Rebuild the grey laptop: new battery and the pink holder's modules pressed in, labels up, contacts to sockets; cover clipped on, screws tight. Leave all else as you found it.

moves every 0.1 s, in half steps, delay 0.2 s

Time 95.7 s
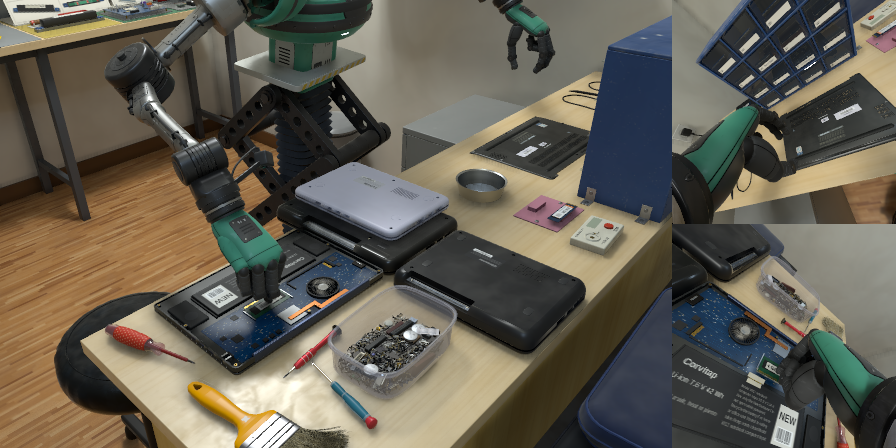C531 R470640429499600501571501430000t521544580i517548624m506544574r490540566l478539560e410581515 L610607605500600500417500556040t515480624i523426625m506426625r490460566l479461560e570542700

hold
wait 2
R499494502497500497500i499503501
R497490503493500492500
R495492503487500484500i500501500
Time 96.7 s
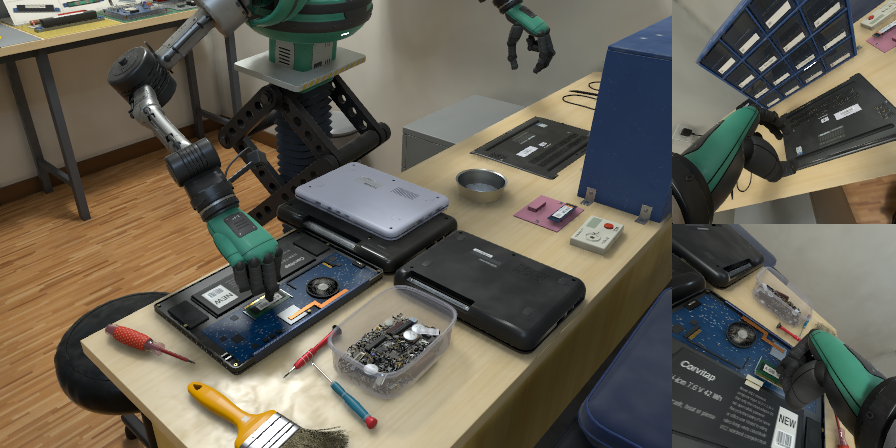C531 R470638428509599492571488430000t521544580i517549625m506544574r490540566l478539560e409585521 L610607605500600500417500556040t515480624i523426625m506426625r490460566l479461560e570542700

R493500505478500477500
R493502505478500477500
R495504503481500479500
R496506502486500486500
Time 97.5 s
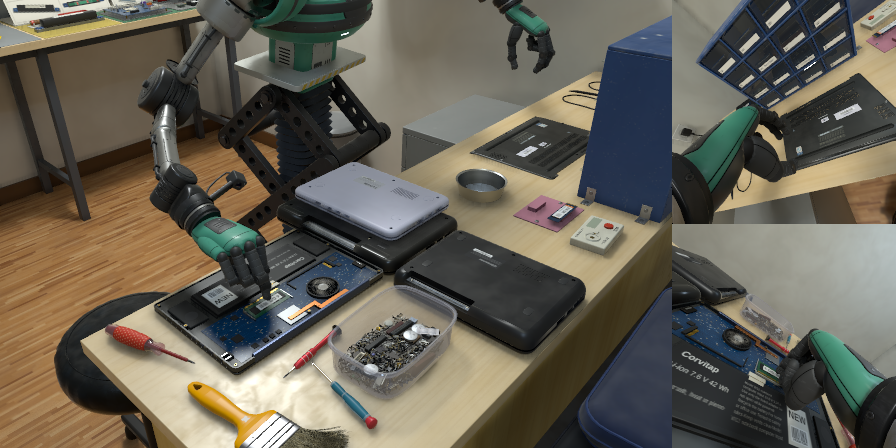C531 R469639429535587466562451439000t521544580i517548625m506544574r490540566l478539560e415599539 L610607605500600500417500556040t515480624i523426625m506426625r490460566l479461560e570542700

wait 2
R500500500
R500502500
R500504500
hold
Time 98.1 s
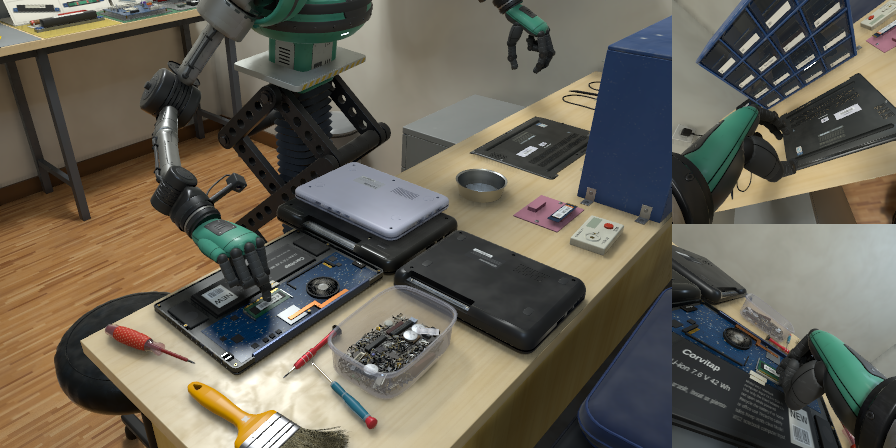C531 R469640429535587465562451439000t521544580i517548625m506544574r490540566l478539560e415599539 L610607605500600500417500556040t515480624i523426625m506426625r490460566l479461560e570542700

hold
R500500500
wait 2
R500500500
R500502500
hold
R500502500
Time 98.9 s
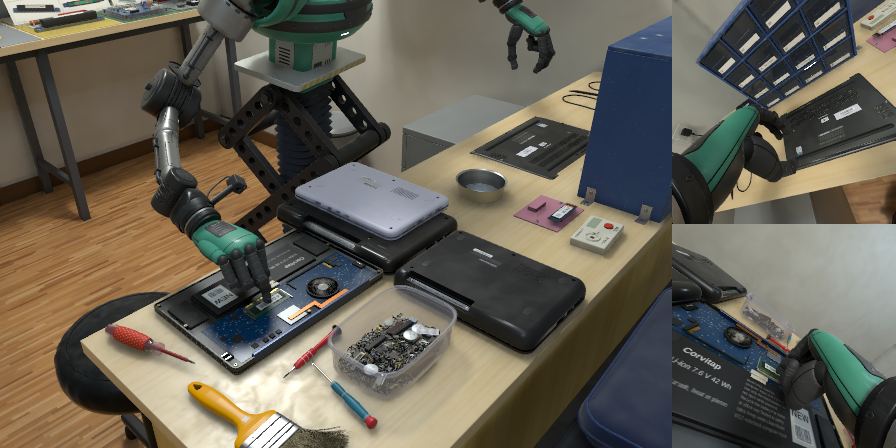C531 R469641429535587465562451439000t521544580i517548625m506544574r490540566l478539560e416599539 L610607605500600500417500556040t515480624i523426625m506426625r490460566l479461560e570542700

R500502500
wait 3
R501502498i500499500
hold
R501500498
R503500497
hold
Ri500499500
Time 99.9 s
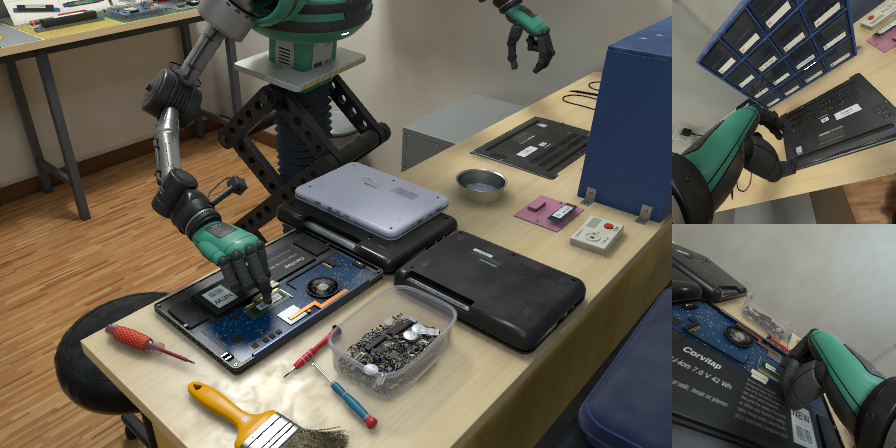C531 R469641429535587465562451439000t521544580i517548625m506544574r490540566l478539560e416600538 L610607605500600500417500556040t515480624i523426625m506426625r490460566l479461560e570542700

R501500498
Ri500501500
hold
hold
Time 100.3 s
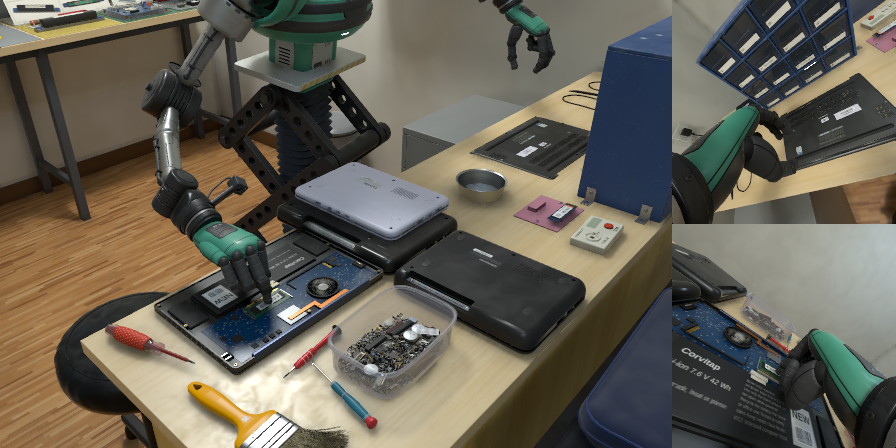C531 R470641429535587465562451439000t521544580i517546624m506544574r490540566l478539560e416600538 L610607605500600500417500556040t515480624i523426625m506426625r490460566l479461560e570542700

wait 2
R501500498
hold
R503500500i499503501
R503500500
R501500498i499504501
Ri499504501
Ri499503501
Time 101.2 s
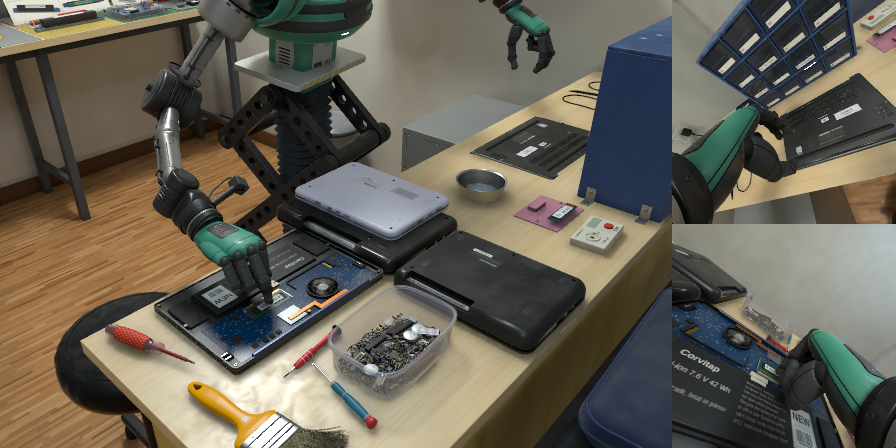C531 R470641429535587465562451439000t521544580i517546624m506544574r490540566l478539560e416599538 L610607605500600500417500556040t515480624i523426625m506426625r490460566l479461560e570542700

Ri500502501
Ri500501500
hold
R500500500
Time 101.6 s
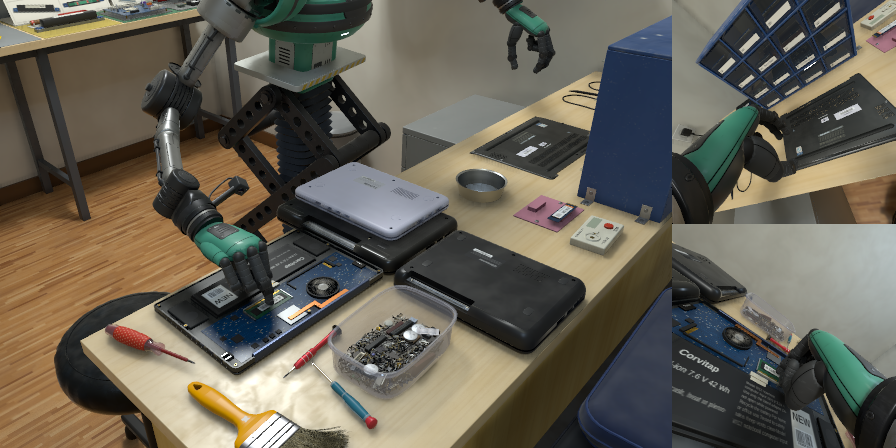C531 R470641428535587465562451439000t521544580i517548625m506544574r490540566l478539560e416600538 L610607605500600500417500556040t515480624i523426625m506426625r490460566l479461560e570542700

R500498500503500503500
R503496500511500509500
R501494498516502515500
R501496498518502519500
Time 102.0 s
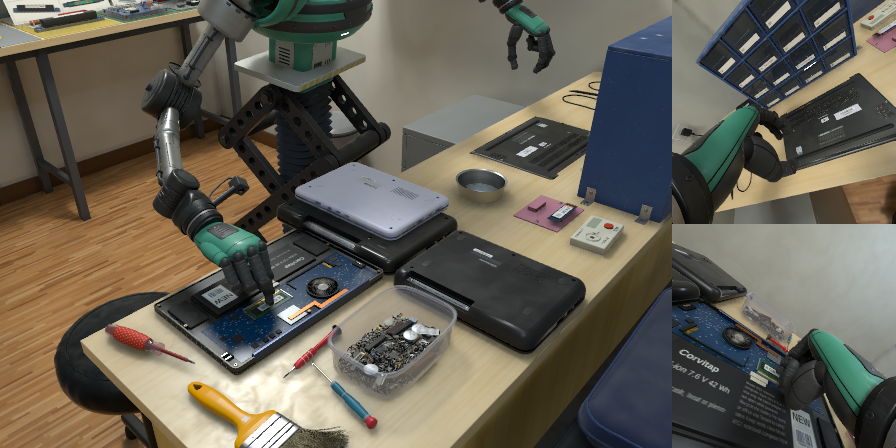C531 R470641428535587466562452439000t521544580i517548624m506544574r490540566l478539560e416599537 L610607605500600500417500556040t515480624i523426625m506426625r490460566l479461560e570542700

R500498500514500514500
R500500500
hold
R499500502502500501500
